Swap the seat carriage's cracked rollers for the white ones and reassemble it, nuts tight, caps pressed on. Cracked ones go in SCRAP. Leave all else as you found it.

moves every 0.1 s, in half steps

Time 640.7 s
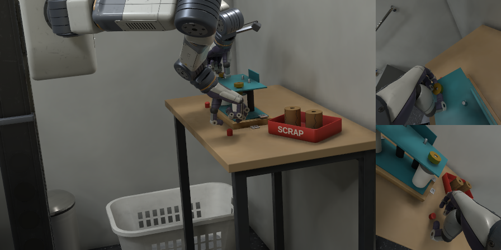C516 R522623681500600500597500523022t516521606i517573608m507543574r490540566l478539559e505532604 L521602746499600500536500407013t517473606i518435607m506457572r490459564l479461558e478515773

L501500502500616500500t501491497i502509496m500500497r500500497l501499497
L501498502500618500500m500500497
L502498500499620498500m500500497r499500497l500500498
L502500500499620498500m500500497l500500498e453470571
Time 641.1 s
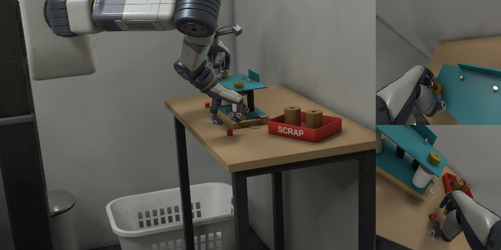C516 R522623681500600500597500523022t516521606i517573608m507543574r490540566l478539559e505532604 L521602746499600500454500411012t518472606i518435607m506457568r490459560l479460554e472513785

L502500500500618500500t500492497i501510496m500500497r500499497l500500498e447488580
L502500500500618500500
L502500499500618500500m500499497r500499498l500499499e428528600
L502500499500618500500
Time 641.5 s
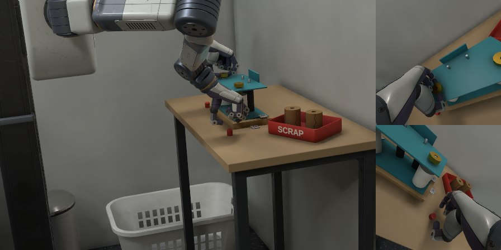C516 R522623681500600500597500523022t516521606i517573608m507543574r490540566l478539559e505532604 L522602747499600500405499470012t517472606i517435607m506456565r490459557l479460552e461512801

L502500499500612500500
L500500498500608500500m500499499r500499499l500499499e464470524
L501500496498588500500
L501500496498566500500
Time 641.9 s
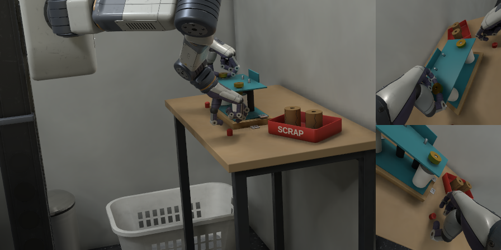C516 R522623681500600500597500523022t516521606i517573608m507543574r490540566l478539559e505532604 L522602747499600501407499537012t517472606i517435607m506455563r490458556l478458551e453510808

L500500498498548500500
L500500498500540500500e508478483
L500500498500536500500
L501500496500538500500e488560534
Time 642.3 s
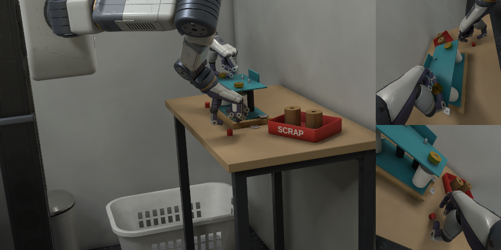C516 R522623681500600500597500523022t516521606i517573608m507543574r490540566l478539559e505532604 L522602746500600501421500562012t517472606i517435607m506455563r490458556l478458551e454506806

L501500496500546500500e481596547
L501500496500560500500e481624545
L500500498500568500500e487624530
L500500498500578500500e503606505
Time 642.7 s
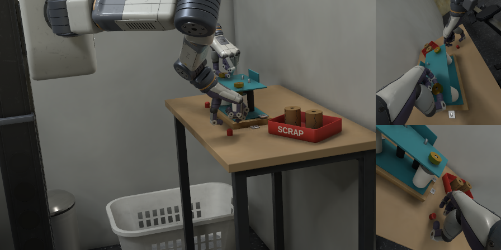C516 R522623681500600500597500523022t516521606i517573608m507543574r490540566l478539559e505532604 L522602746500600500448500585012t517472606i517435607m506455563r490458556l478458551e451525814

L499500498500592500500
L499500496500606500500
L499500496500616500500e569534434
L499500496500620500500
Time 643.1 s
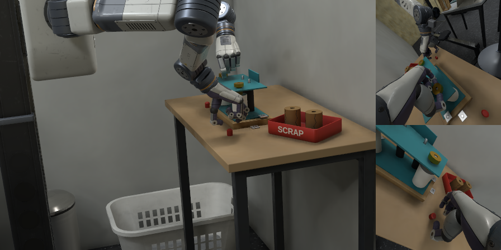C516 R522623681500600500597500523022t516521606i517573608m507543574r490540566l478539559e505532604 L522602746501600500510500600012t517472606i517435608m506455563r490458556l478458551e458538807

L497500497500620500500
L497500497502620500500e571502406
L497500497502620500500e566486402
L497500497502620500500
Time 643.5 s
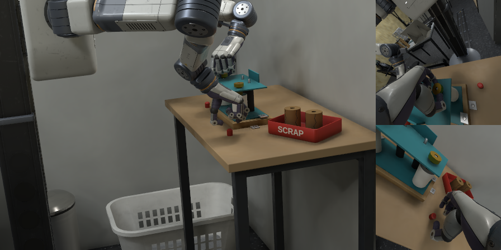C516 R522623681500600500597500523022t516521606i517573608m507543574r490540566l478539559e505532604 L522602745501600499577500563012t517472606i517435608m506455563r490458556l478458551e472539790

L496500499502620499500e544480418
L496500499502614499500
L496500501504594499500
L498500501504568499500
